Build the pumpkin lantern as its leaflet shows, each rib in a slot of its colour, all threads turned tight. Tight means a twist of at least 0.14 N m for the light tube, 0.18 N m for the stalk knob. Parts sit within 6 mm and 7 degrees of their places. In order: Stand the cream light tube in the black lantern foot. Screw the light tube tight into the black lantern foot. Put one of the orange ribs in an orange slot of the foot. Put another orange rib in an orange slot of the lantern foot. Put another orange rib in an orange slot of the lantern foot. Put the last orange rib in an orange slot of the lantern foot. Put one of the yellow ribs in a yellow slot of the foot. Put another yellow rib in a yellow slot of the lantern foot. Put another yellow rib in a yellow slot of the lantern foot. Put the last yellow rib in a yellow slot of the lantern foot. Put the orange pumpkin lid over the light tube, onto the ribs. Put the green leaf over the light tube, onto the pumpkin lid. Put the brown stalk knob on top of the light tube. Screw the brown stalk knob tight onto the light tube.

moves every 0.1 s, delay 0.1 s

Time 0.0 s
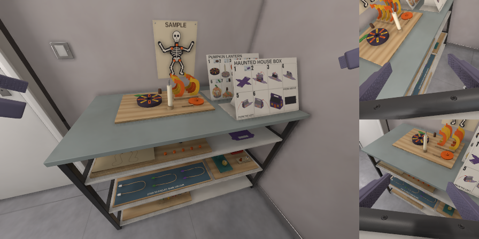C534 R571508306441557557575512565128e636532234 L429521301556560557571501429128e365537220 E487534

hold
R500498500 L500498500
R500494500e500494500 L500494500e500494500
R500489500e500488498 L500489500e500488499
R500483500e500483499 L500483500e500483499
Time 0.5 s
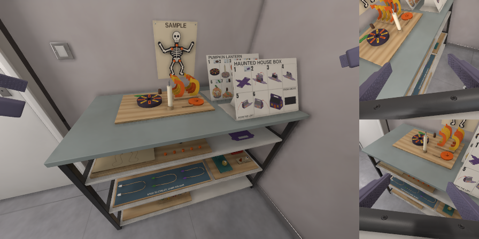C534 R571507306441557557575512565128e636531234 L429521301556560557570501429128e365537221 E487534

R500479500e500481506 L500478500e500481503
R500475500e500479507 L500475500e501479504
R500477500e500479504 L500478500e500479502
R500479500e500479501 L500479500e500479500
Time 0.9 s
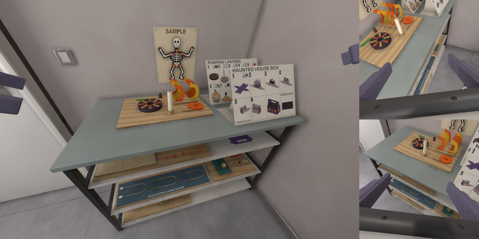C534 R571506306441557557575512565128e636531236 L429519301556560557571501429128e365537222 E487534

R500479500e500478499 L500480500e500479499
R500479500e500478498 L500479500e500479499
R500479500e500479500 L500479500e500479500
R500479500e500479500 L500479500e500479500
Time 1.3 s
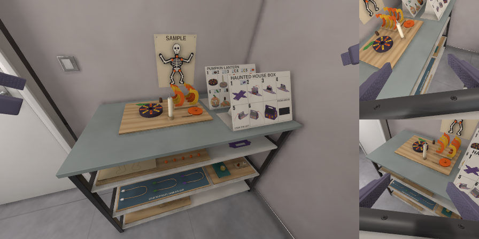C534 R571506306441557557575512565128e636531236 L429520301556560557571501429128e365537222 E487534

R500479500e500478500 L500479500e500479500
R500477500e500477500 L500477500e500477500
R500478500e500477499 L500478500e500477499
R500478500e500478499 L501478500e500478499
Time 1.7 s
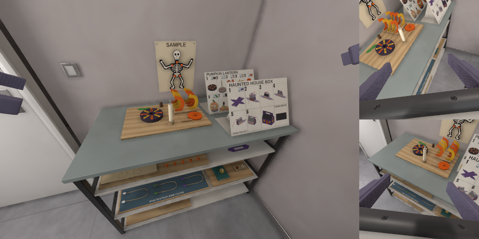C534 R571506306441557557575512565128e636532236 L429520301556560557571501429128e365538222 E487534

R500478500e500479501 L500479500e500479500
R500478500e500479501 L500478500e500479500
R500479501e500479499 L500479500e500479500
R500481500e500480498 L500481500e500480499
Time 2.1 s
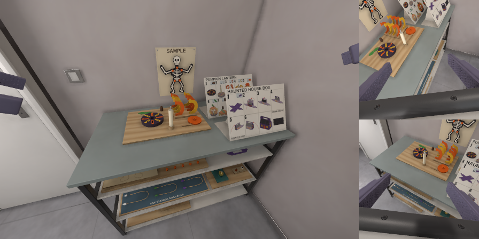C534 R571506306441557557575512565128e636531236 L429519301556560557571501429128e365537222 E487534

R500483500e500481496 L500484500e500482498
R500487500e500483493 L500487500e499484495
R500492500e500489494 L500492500e499489495
hold
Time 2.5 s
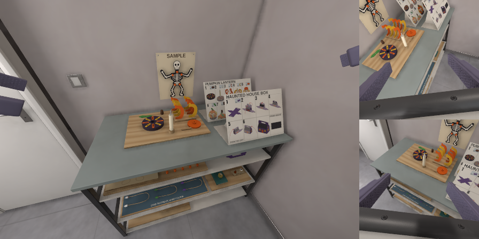C534 R571507306441557557575512565128e636531234 L429521301556560557570501429128e365537220 E487534

hold
hold
R500500500
hold
B501500498
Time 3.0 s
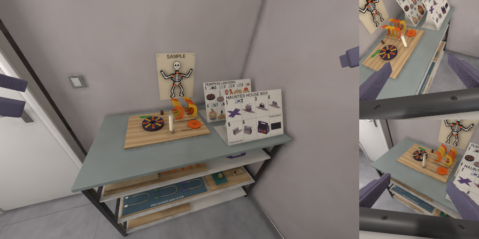C534 R571507306441557557575512565128e636531234 L429521301556560557570501429128e365537220 E487534

B504500492
B510500482
B515500471
B520499462
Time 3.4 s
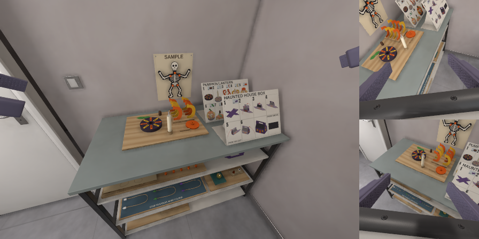C534 R571507306441557558575512565128e636531233 L429521301556560557571501429128e365537224 E487534

B525499453
R501500500 L501500501 B530498445
B533498437
B536498432
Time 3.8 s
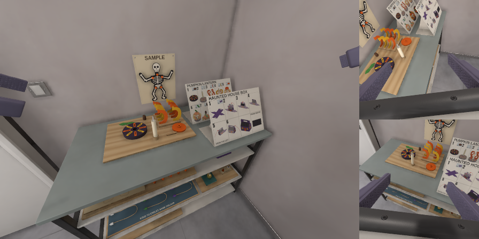C534 R571507306441557558575512565128e637531232 L429521301556560557570501429128e365537226 E487534

R501500500 B538498427
L501500500 B540497423
R501501500 L501500501 B542497421
B542497420
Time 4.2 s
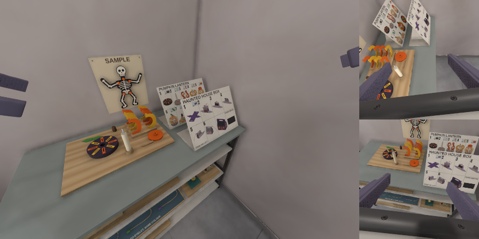C534 R571507306441557557575512565128e637531234 L429521301556560557570501429128e365537221 E487534

B542497420
B541497422
B539497425
R500500500 B537497429
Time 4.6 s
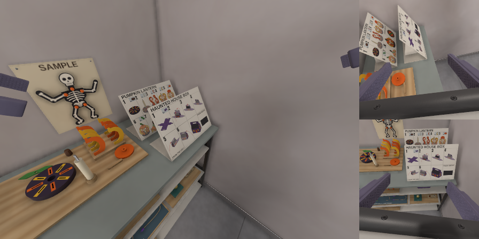C534 R571507306441557557575512565128e637531231 L429521301556560557570501429128e365537227 E487534

B534498435
B531498442
B527499449
B522499457
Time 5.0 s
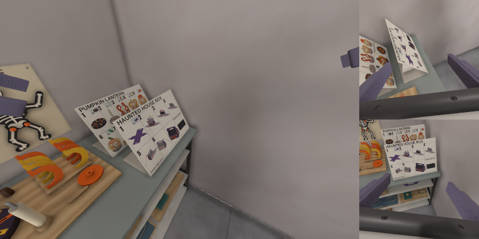C534 R571507306441557557575512565128e636531233 L429521301556560557570501429128e365537221 E487534

R500500500 B517499467
L499499498 B512500477
B507500487
R498499499 L498500498
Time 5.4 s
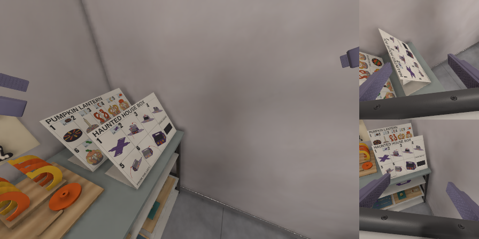C534 R571507306441557557575512565128e636531233 L429521301556560557570501429128e365537221 E487534

hold
hold
hold
hold
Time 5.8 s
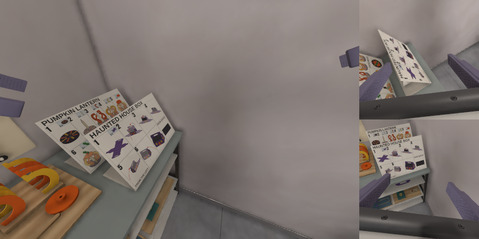C534 R571507306441557557575512565128e636531234 L429521301556560557570501429128e365537220 E487534

E505500
E523501
E553502
E587503
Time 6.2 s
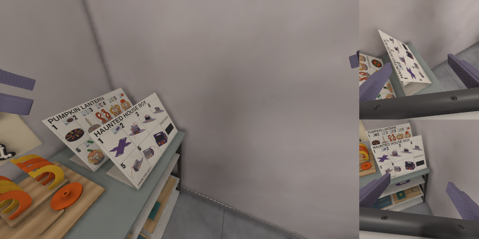C534 R577507300446557562580512559128e636531222 L435521306561560552564501423128e365537232 E492534

E616503
E635504
E640504
E632504
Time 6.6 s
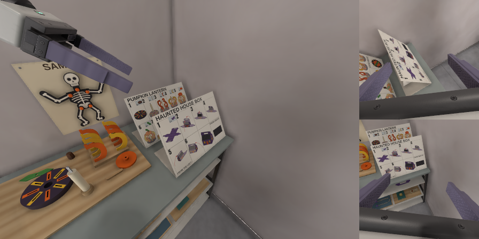C535 R604507250485557581599512509128e615530153 L485520328579560514516501401128e386536300 E523535

E611503
E580502
hold
hold
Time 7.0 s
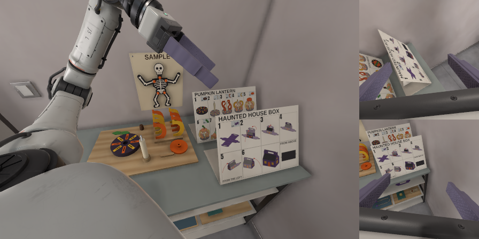C535 R604506207518557580595512470128e576530114 L526520326578560482476501403128e423536339 E546536

hold
hold
hold
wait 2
L481517507493492509460
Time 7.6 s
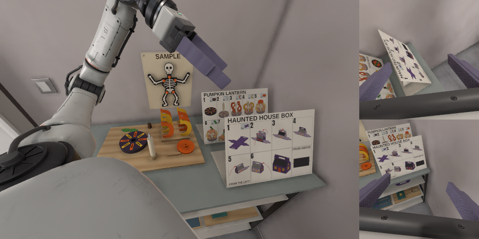C535 R604506205520557580594512468128e574530112 L528520325577560480474501403128e426536340 E547536

L463534513486484519460
L456542515483479523460
L456545515484477523500
L457547515486475524500
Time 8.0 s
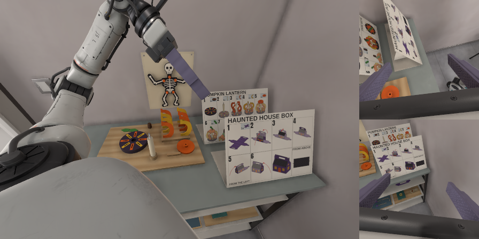C535 R604506205520557580594512468128e574530112 L511537331562577484506475403111e415537335 E547536

L457546515488474524460
L457545516490473523461
L456545516491472522500
L456545515493472521500
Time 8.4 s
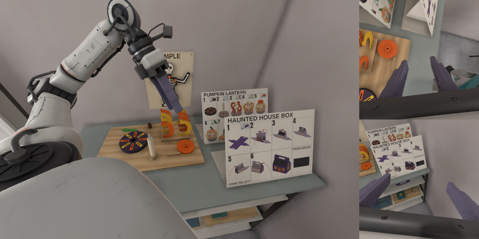C535 R604506205520557580594512468128e574530112 L492557338537592491553470421051e406536329 E547536

L456544515495471521500
L456543516498470521500
L457543516500470519500
L464541513501474516500
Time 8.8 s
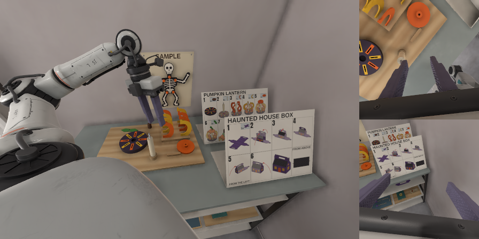C535 R604506205520557580594512468128e574530112 L473576345511599497588489454051e399534322 E547536

L473536509502481512500
L485521505502490507500
L495507502
hold
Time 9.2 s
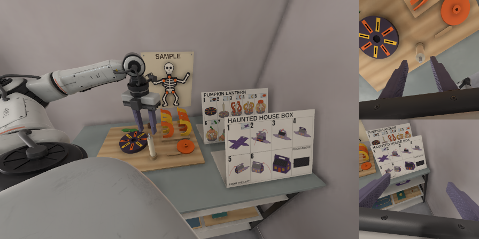C535 R604506205520557580594512468128e574530112 L465586347500600500596500471051e397533320 E547536

L500500500500500500500
L501502500
L502516498
L504531497e499501499
L503535498e497502498
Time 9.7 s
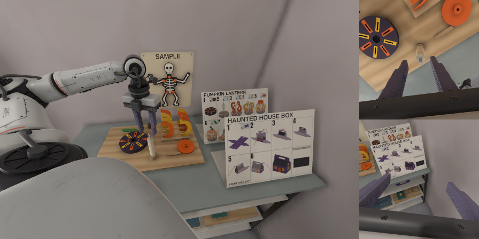C535 R604506205520557580594512468128e574530112 L466591347500600500596500471051e397533319 E547536

L501531500
L500529500
L500527500
L500516500
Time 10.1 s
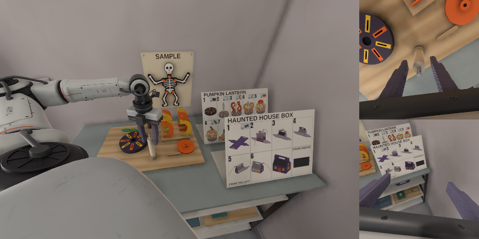C535 R604506205520557580594512468128e574530112 L466605347500600500596500471051e397533319 E547536

L500505500
hold
L500500500500500500460
L500500500500500500460
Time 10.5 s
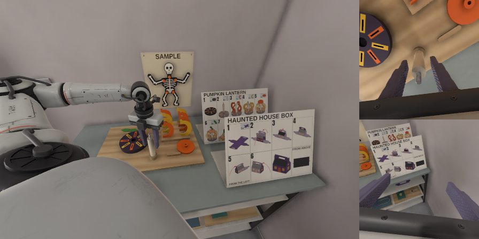C535 R604506205520557580594512468128e574530112 L466608347500600500596500471051e397533319 E547536

L500500500500500500460
L500499500500500500460
L500499500500500500475
hold
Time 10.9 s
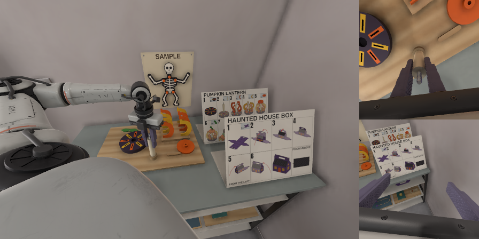C535 R604506205520557580594512468128e574530112 L466608347500600500596500471025e397533319 E547536

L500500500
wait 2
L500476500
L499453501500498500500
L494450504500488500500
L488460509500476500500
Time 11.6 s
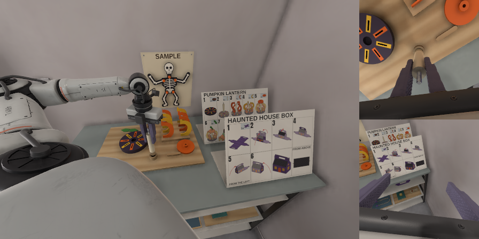C535 R604506205520557580594512468128e574530112 L466595347500600500597500474025e396533319 E547536

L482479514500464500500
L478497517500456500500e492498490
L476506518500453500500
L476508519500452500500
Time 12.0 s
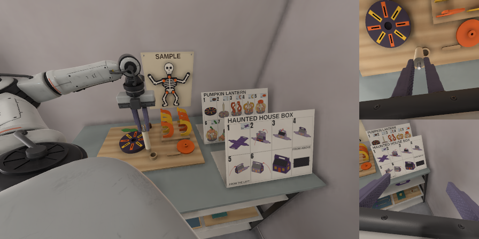C535 R604506205520557580594512468128e574530112 L458588353501600500595500530007e393531315 E547536

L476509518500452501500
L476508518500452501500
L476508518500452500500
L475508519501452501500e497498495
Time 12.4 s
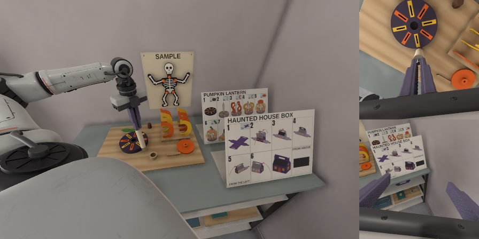C535 R604506205520557580594512468128e574530112 L449591360500600499559500581007e391529312 E547536

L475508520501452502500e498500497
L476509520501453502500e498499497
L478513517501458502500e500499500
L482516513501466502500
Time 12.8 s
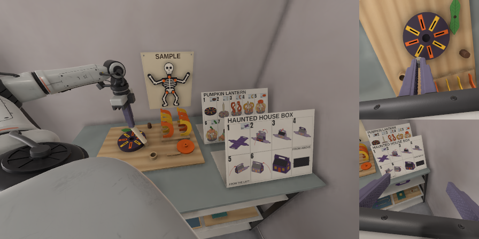C535 R604506205520557580594512468128e574530112 L438595368501600499491501600007e390528310 E547536

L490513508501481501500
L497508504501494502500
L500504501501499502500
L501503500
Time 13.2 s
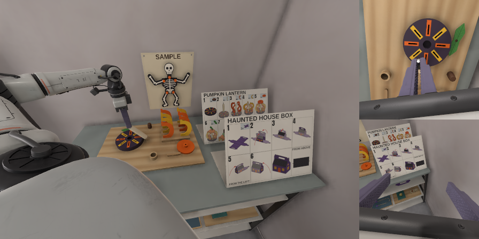C535 R604507205520557580594512468128e574530112 L434599372501600500459501591007e390528310 E547536

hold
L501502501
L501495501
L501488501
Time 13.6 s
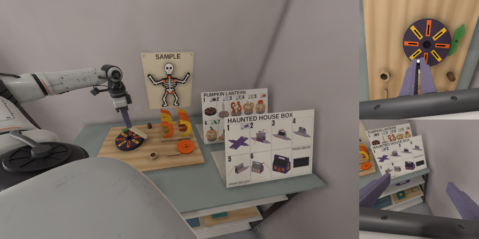C535 R604507205520557580594512468128e574530112 L433599372501600500459500591006e390528310 E547536

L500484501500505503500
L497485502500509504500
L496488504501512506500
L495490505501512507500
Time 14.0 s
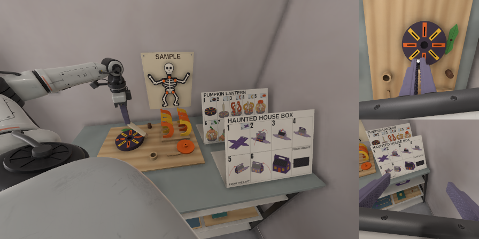C535 R604507205520557580594512468128e574530112 L432592373494600501470497595006e392528312 E547536

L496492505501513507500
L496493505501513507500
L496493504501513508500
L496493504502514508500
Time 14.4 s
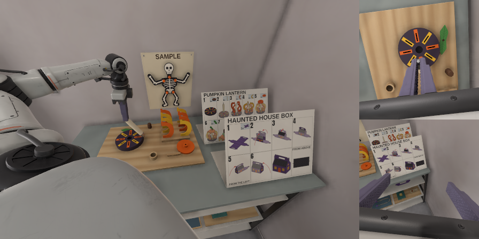C535 R604507205520557580594512468128e574530112 L430589375483598505489493599006e393529315 E547536

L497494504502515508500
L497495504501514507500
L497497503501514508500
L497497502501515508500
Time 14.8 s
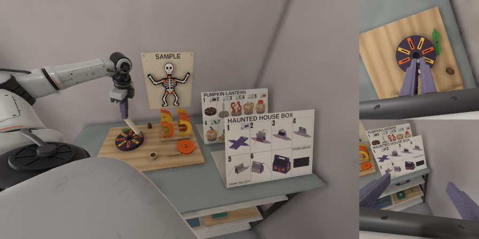C535 R604507205520557580594512468128e574530112 L429587377473596512512491599006e394529315 E547536

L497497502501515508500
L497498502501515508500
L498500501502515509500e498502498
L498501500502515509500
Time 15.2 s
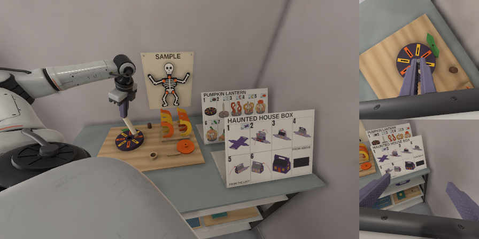C535 R604507205520557580594512468128e574530112 L428586378465591521535492593006e394528315 E547536

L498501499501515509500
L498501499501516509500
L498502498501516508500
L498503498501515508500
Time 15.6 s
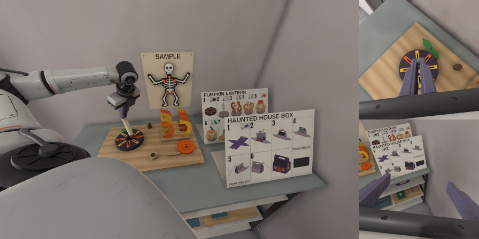C535 R604506205520557580594512468128e574530112 L427586377459586532557496582006e392526313 E547536

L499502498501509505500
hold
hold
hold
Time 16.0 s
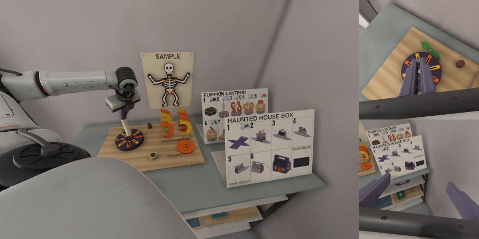C535 R604506205520557580594512468128e574530112 L427587377458583536564498577006e392525311 E547536

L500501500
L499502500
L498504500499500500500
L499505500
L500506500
